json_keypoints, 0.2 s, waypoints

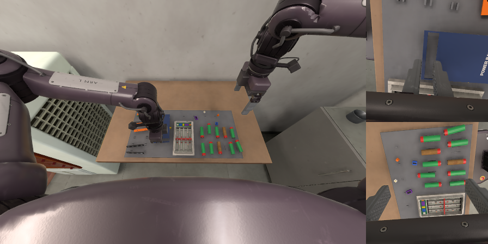R 445 -223 269, 0 0 -100, -100 0 0, 110. L 375 112 62, 0 0 -100, 100 4 0, 16. Base. Head 0 58. Camera 125 0 620, 53 0 -85, 0 -100 0
{"right": {"points": [444.7, -223.5, 388.7, 509.6, -223.4, 268.7, 379.6, -223.0, 268.8]}, "left": {"points": [375.0, 112.4, 182.5, 393.4, 113.1, 62.5, 357.3, 111.6, 62.4]}, "base": [0.0, 0.0, 0.000], "head": [-0.001, 1.012]}

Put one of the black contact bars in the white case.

{"right": {"points": [444.6, -223.6, 388.1, 509.4, -223.7, 268.0, 379.4, -223.3, 268.2]}, "left": {"points": [368.1, 165.2, 181.9, 386.4, 166.3, 62.0, 350.4, 163.9, 61.9]}, "base": [-0.1, 0.0, 0.000]}
